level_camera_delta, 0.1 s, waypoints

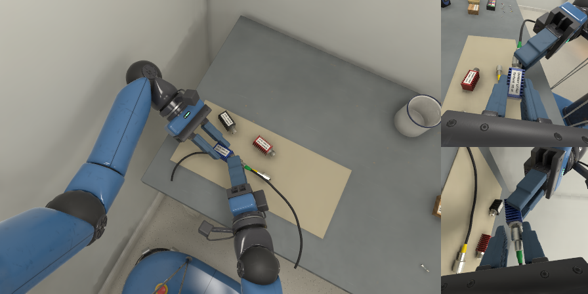R 37 761 204, -16 27 95, -25 -94 23, 26. L 0 767 245, 71 42 -56, -62 0 -78, 24. Base. Camera 871, 0 95 31, 100 0 0

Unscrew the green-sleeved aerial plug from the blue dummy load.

R500498502476511519500 L500500500501500501476 B500500500
